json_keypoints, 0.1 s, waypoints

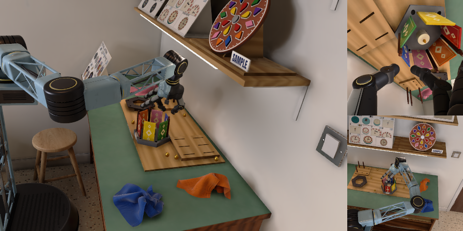R 742 -125 170, 11 36 -93, -88 47 8, 24, tips 0 -25 176, 30 121 160, 0 22 178, -30 124 158. Base. Camera 356 -1284 748, 30 84 -45, 95 -28 12
{"arm": {"points": [728.4, -167.6, 281.2, 760.9, -135.1, 168.3, 722.4, -114.4, 171.6], "thumb": [0.0, -24.7, 176.2], "index": [30.3, 121.1, 160.3], "middle": [0.0, 22.5, 178.2], "ring": [-30.3, 123.8, 157.6]}, "base": [0.0, 0.0, 0.000]}

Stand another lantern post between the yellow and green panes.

{"arm": {"points": [731.7, -91.7, 271.6, 767.4, -62.8, 158.6, 731.0, -38.0, 162.0], "thumb": [0.0, -24.6, 176.3], "index": [30.3, 125.1, 156.3], "middle": [0.0, 22.7, 177.8], "ring": [-30.3, 123.6, 157.9]}, "base": [0.1, 0.0, 0.001]}
